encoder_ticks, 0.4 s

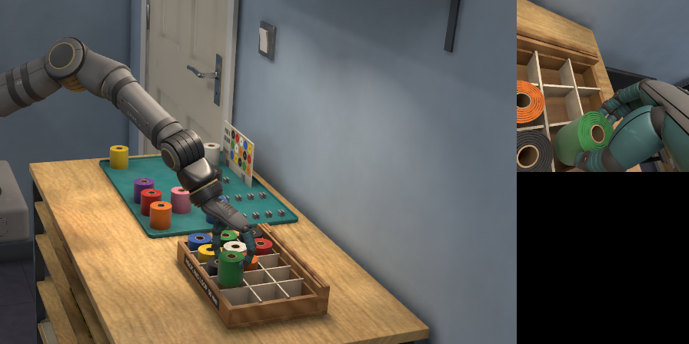R joints 19 55 -45 73 57 32 -28, 487 -429 99, 0 0 -100, 64 -77 0, 41, tips 13 11 104, 18 65 105, 3 65 105. Torso joints 574. Base. Camera -74 -1741 803, 39 85 -35, 92 -39 7
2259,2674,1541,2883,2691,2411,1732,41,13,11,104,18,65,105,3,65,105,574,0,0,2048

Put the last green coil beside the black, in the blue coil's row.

2283,2707,1589,2888,2719,2358,1698,27,14,29,101,17,54,103,4,58,103,574,0,0,2048
